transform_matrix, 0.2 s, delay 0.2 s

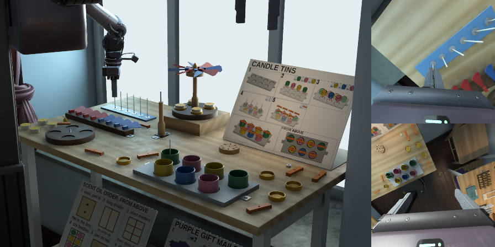R 393 -471 495, 0 0 -100, 0 -100 0, 110. L 469 592 69, 0 1 -100, -42 -91 0, 2. Base. Camera -346 -1497 665, 46 83 -31, 88 -48 0
right matrix: 1.000 0.000 -0.002 0.393 0.000 -1.000 0.001 -0.471 -0.002 -0.001 -1.000 0.495; gripper: 0.110
left matrix: 0.905 -0.425 -0.002 0.469 -0.425 -0.905 0.006 0.592 -0.004 -0.004 -1.000 0.069; gripper: 0.002
base: 0.000 0.000 0.000

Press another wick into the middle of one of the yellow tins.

left matrix: 0.906 -0.424 -0.002 0.471 -0.424 -0.906 0.006 0.593 -0.004 -0.004 -1.000 0.102; gripper: 0.000
